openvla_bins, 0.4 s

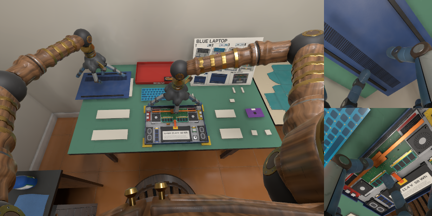R 74 -12 872, 0 52 85, 3 85 -52, 34, tips 0 -27 179, 145 0 159, 0 27 179, -145 0 158. L -397 -200 988, -1 53 85, 3 85 -53, 54, tips 0 37 179, 146 0 157, 0 -37 178, -146 0 157. Base. Head -10 58. Camera 815, 0 -52 -85

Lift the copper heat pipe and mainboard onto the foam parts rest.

128 143 152 128 128 128 44 128 128 128 128 128 128 128 128 128 128 128 128 128 128 128 128 128 128 71 128 128 128 128 128 128 128 128 128 128 128 128 128 128 128 128 128
